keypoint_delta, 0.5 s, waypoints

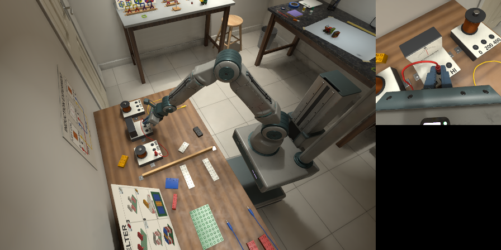R -241 875 642, -67 74 7, 11 0 99, 10. Base. Camera 957, 0 82 58, 100 0 0

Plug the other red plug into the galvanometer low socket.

R500508500501500510499500490 B500500500
